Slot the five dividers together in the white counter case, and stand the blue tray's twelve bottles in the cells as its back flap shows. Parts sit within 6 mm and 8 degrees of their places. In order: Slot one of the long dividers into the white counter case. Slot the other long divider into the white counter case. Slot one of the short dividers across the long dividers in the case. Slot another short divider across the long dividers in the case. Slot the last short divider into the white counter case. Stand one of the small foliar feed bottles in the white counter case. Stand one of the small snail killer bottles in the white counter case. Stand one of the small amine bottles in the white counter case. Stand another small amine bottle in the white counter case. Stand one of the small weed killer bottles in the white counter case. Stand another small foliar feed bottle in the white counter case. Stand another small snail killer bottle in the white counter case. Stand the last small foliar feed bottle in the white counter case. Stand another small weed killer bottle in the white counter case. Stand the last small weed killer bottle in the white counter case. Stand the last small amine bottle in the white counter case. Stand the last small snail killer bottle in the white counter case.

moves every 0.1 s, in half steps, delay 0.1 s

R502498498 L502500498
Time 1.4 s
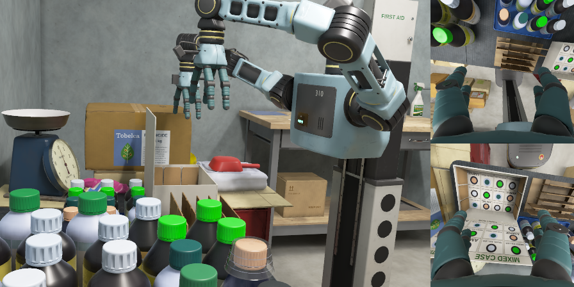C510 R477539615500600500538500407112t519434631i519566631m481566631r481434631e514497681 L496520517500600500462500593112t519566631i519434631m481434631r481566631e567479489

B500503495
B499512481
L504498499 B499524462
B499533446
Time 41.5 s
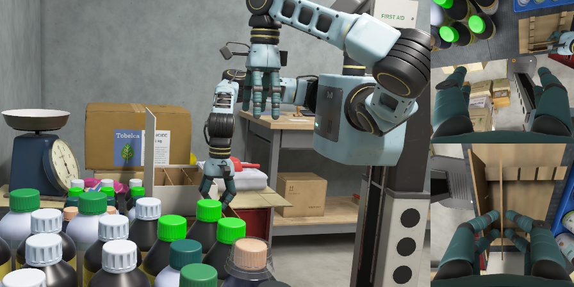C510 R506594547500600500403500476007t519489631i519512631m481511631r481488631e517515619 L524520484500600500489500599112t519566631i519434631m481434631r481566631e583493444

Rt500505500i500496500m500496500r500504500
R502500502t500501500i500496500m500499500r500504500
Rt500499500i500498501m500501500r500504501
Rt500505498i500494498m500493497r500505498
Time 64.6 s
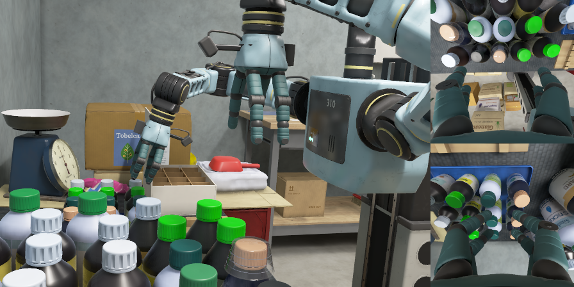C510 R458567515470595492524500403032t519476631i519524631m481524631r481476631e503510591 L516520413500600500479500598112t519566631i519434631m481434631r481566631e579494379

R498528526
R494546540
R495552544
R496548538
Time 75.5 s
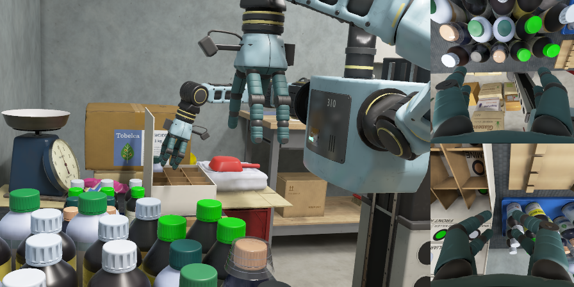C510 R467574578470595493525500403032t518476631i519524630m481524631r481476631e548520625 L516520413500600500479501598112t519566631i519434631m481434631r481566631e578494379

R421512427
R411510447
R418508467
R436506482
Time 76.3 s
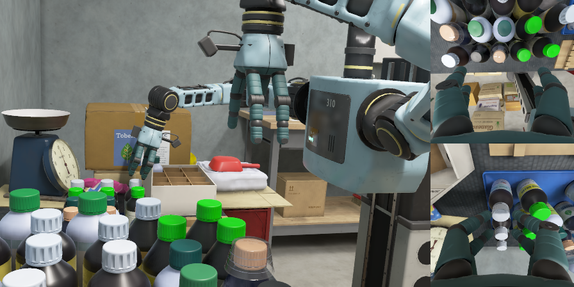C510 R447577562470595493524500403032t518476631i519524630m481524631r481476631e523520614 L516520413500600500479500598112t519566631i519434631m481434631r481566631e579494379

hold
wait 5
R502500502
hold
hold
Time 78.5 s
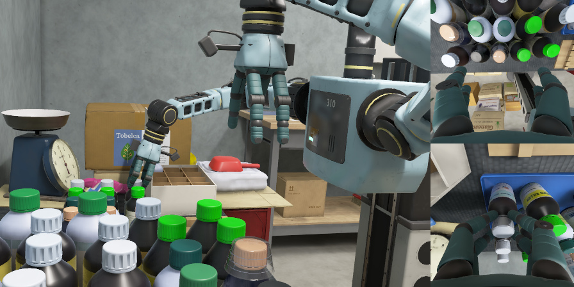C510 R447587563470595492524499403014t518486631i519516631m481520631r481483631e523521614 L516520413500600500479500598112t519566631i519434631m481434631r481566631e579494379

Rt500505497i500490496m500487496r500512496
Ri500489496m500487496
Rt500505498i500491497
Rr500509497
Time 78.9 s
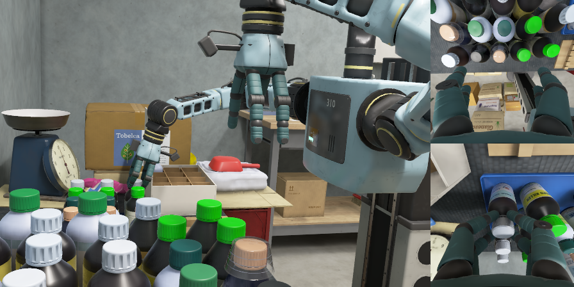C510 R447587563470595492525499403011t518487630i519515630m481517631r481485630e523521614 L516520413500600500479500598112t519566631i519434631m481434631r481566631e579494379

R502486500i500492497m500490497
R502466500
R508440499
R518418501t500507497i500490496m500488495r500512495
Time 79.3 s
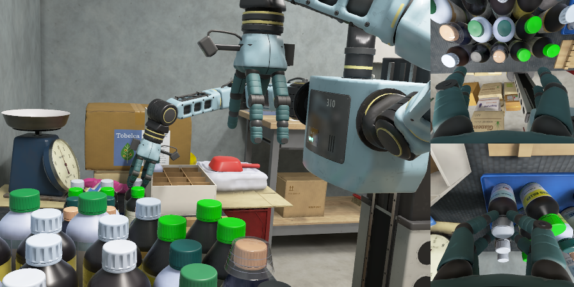C510 R447586563470595492524499403011t519487630i519514630m481517631r481485630e523521614 L516520414500600500479500598112t519566631i519434631m481434631r481566631e579494379

R544408505t500508497i500488496m500486495r500514495
R573406512i500488495
R593414525
R601424540
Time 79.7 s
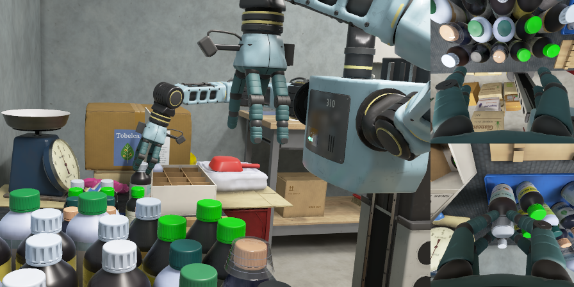C510 R452573564470595492524499403010t519488630i519514630m481516630r481485630e528519617 L516520413501600500479500598112t519566631i519434631m481434631r481566631e579494379

R591438563
R573450587500500498500
R551462611
R530472628503500496500
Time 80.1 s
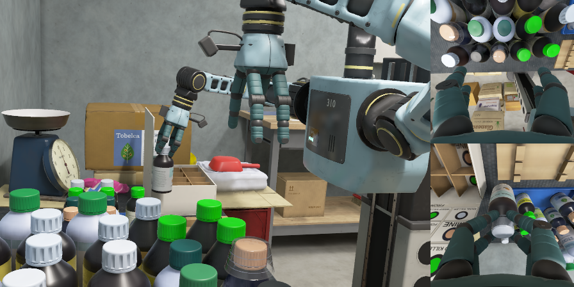C510 R467562573469595492525499403010t519488630i519514630m481516631r481485630e544519624 L516520413500600500479500598112t519566631i519434631m481434631r481566631e579494379

R514482640e567512509
R503490644e552514504
R497494647
R495496647
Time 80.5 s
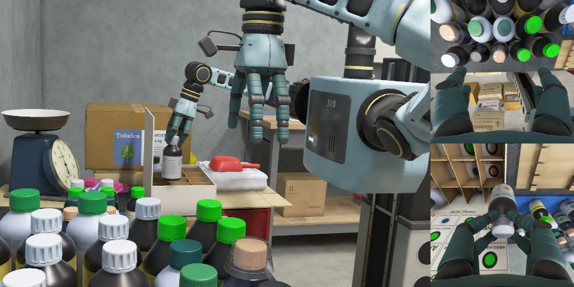C510 R470558594471595492525500403010t519488630i519514630m481516631r481485630e556521626 L516520414500600500479500598112t519566631i519434631m481434631r481566631e578494379

R495498647502500498500
R493500649
R493500647
R493502647
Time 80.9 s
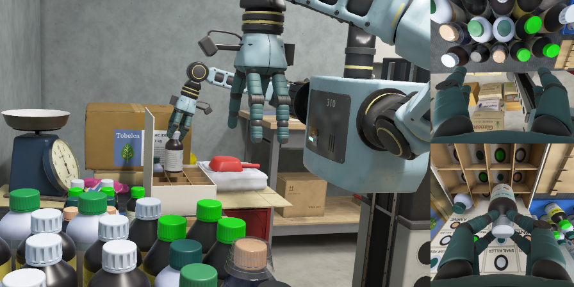C510 R469558618472596492525499403010t519488630i519514630m481516631r481485630e559521626 L516520414500600500479500598112t519566631i519434631m481434631r481566631e578494379

R494504639i501488495m501486494r501514494
R496506625
R496504601
R499504573
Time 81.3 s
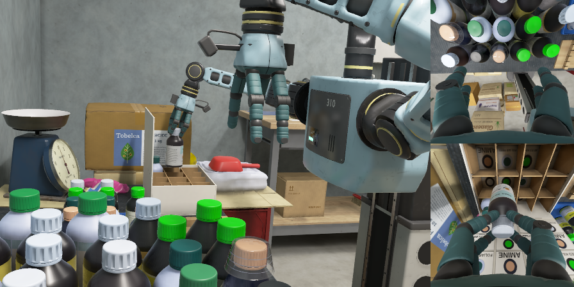C510 R467559641472596492525499403010t519488630i519514630m481516630r481486630e555520626 L516520414500600500479501598112t519566631i519434631m481434631r481566631e578494379

R501502545
R501500522
R503498509
hold
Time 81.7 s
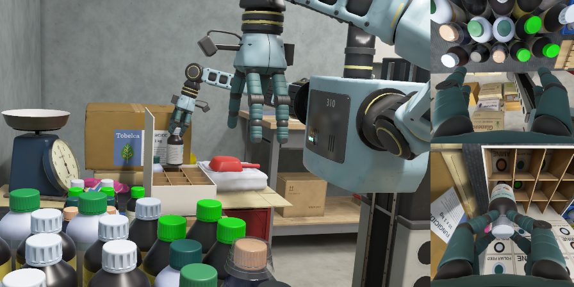C510 R467560651472596492525500403010t519488630i519514630m481516630r481486630e552520626 L516520414500600500479501598112t519566631i519434631m481434631r481566631e579494379

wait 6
R503494496t499507497i501488495m501486494r501514494
Ri501488495m501486494r501514494
Ri501488495m501486494r501514494
Ri501488495m501486494r501514494
Ri501488495m501486494r501514494
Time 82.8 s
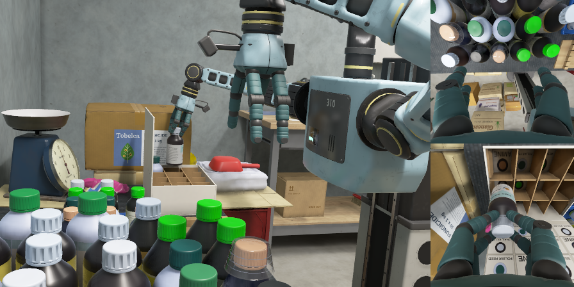C510 R467560651472596493525500403010t519488630i519514630m481516630r481486630e552520626 L516520414500600500479501598112t519566631i519434631m481434631r481566631e578494379

Ri501488495m501486494r501514494
Ri501488495m501486494r501514494
R500502498i502488495m502486494r501514493
R496514497500502498500i502488495m502486494r502514493
R494528497i502488495m502486494r502514494
R497536495i502488495m502486494r502514494
R501548496i502488495m502486494r502514494
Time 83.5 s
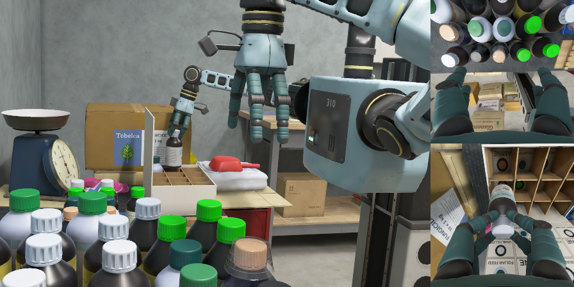C510 R466564651473596493524500403010t519488630i519514630m481516630r481486630e551520626 L516520414500600500479501598112t519566631i519434631m481434631r481566631e578494379

R502560498i502488495m502486494r502514494
R504574499i502488495m502486494r502514494
R504584499i502488495m502486494r502514494e498510498
R504580499i502488495m502486494r502514494e496510497
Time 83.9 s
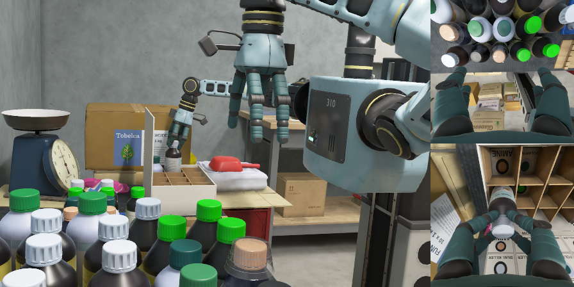C510 R465574651473596493524500403010t519488630i519514630m481516630r481486630e551520626 L516520414500600500479501598112t519566631i519434631m481434631r481566631e579494379

R502568498i502488495m502486494r502514494e494508497
R502546498i502488495m502486494r502514494e494504497
R505528497i502488495m502486495r502514494
R504514499t499503499i501494498m501493498r501507498
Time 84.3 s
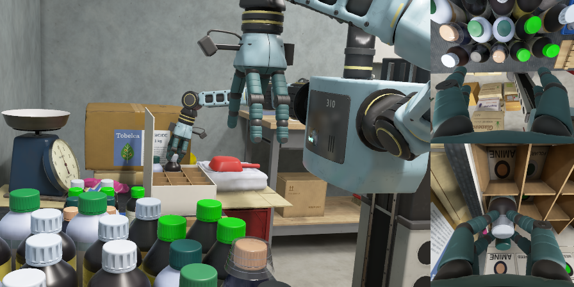C510 R465586651473596493524500403010t519488630i519514630m481516630r481486630e551521625 L516520414500600500479501598112t519566631i519434631m481434631r481566631e578494379

R502506498t500499500i500499500m500500499r500501500
Rt500498500i500502500m500502500r500498500
Rt500496500i500504500m500504500r500496500
Rt500491500i500508500m500508500r500492500
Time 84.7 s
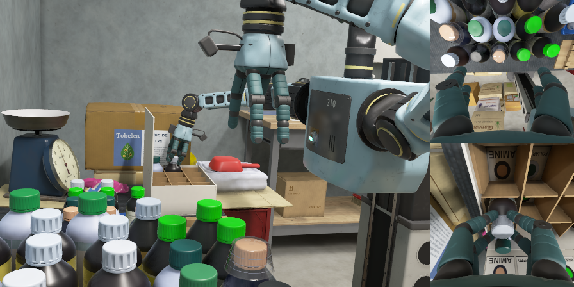C510 R465587651473596493524500403013t519486630i519515630m481518630r481484630e550522625 L516520414500600500479500598112t519566631i519434631m481434631r481566631e578494379

Rt500490500i500510500m500509500r500491500
Rt500493501i500506501m500504501r500495501
Rm500500501
R504494499
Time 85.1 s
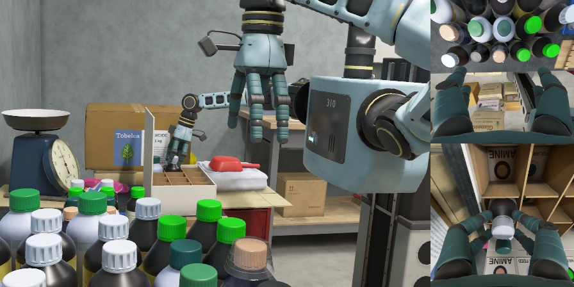C510 R465588651473596493524500403032t519476631i519524631m481526631r481476631e550522625 L516520414500600500479501598112t519566631i519434631m481434631r481566631e578494379

R504476499
R503456496
R502444486
R505442470
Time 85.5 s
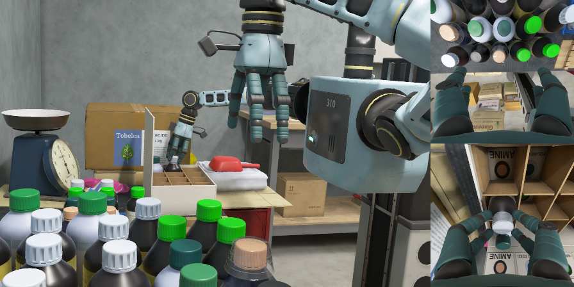C510 R466584651473596493524500403032t519476631i519524631m481524631r481476631e551521626 L516520414500600500479501598112t519566631i519434631m481434631r481566631e578494379

R506448434
R509456402
R510466374e534504501
R512474360e526504502
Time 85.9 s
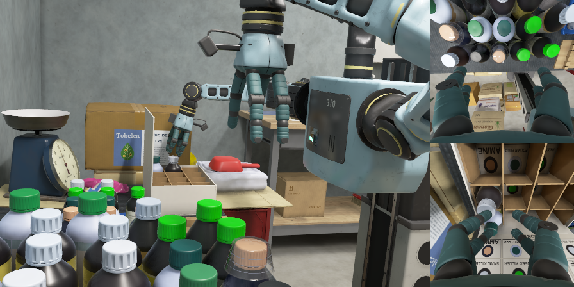C510 R466576640473596494524501403032t519476631i519524631m481524631r481476631e555521626 L516520414501600500479501598112t519566631i519434631m481434631r481566631e578494379

R509478352e516506501
R510482350
R508486347
R508488347
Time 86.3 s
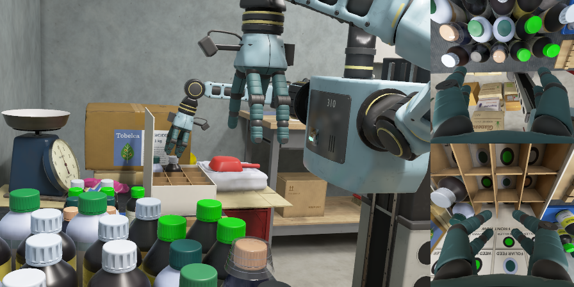C510 R468572616472596494524501403032t519476631i519524631m481524631r481476631e559522626 L516520414501600500479501598112t519566631i519434631m481434631r481566631e578494379

R506492347498498502500
R506494349
R502498348
R502502348
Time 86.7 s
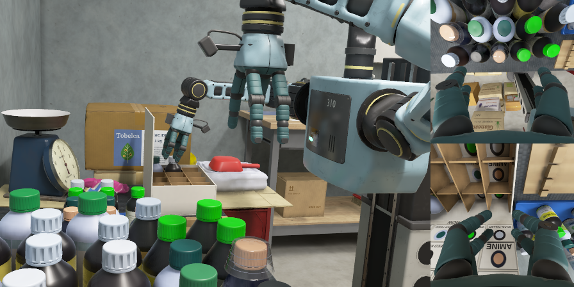C510 R468571592472596494524501403032t519476631i519524631m481524631r481476631e555521626 L516520414500600500479501598112t519566631i519434631m481434631r481566631e578494379

R498504348
R498504348
R496506349498500502500
R496508349e390490452 Le498500500
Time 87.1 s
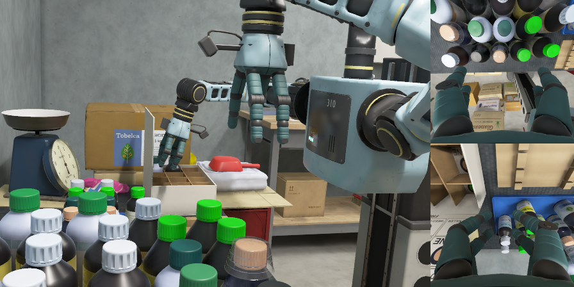C510 R467571567472596494524501403032t519476631i519524631m481524631r481476631e541520623 L516520413500600500479501598112t519566631i519434631m481434631r481566631e578494379

R493508351e386488439
R491508351e386488429
R489510352498498502500e388492413
R489512352e395494406
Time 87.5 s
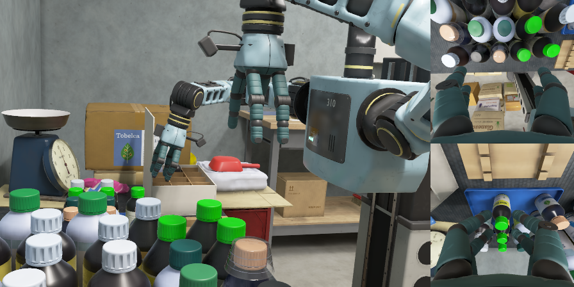C510 R466573543471596494524501403032t519476631i519524631m481524631r481476631e523518614 L516520413500600500479501598112t519566631i519434631m481434631r481566631e578494379

R489512352e402498393
R489512354498500502500e411498385
R489512367
R488512383
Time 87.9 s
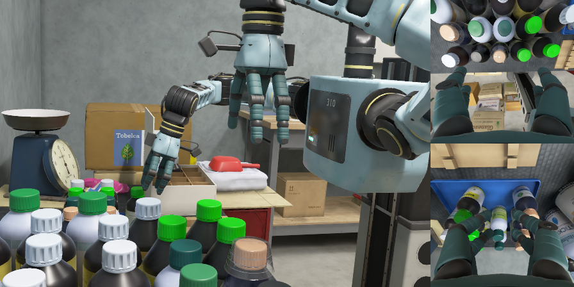C510 R464575519471595493524501403032t519476631i519524631m481524631r481476631e506517597 L516520413500600500479501598112t519566631i519434631m481434631r481566631e578494379

R491512414
R495510441
R499506469
hold
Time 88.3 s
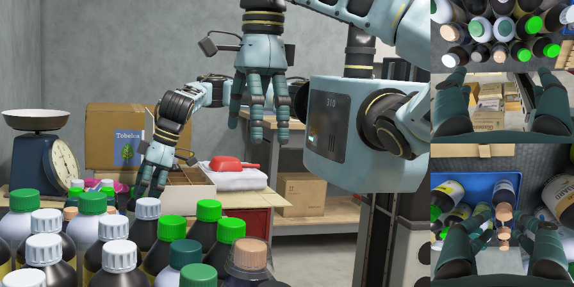C510 R462577504471595493524501403032t519476631i519524631m481524631r481476631e498518583 L516520413500600500479500598112t519566631i519434631m481434631r481566631e579494379

hold
hold
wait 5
R499500504
R499500506
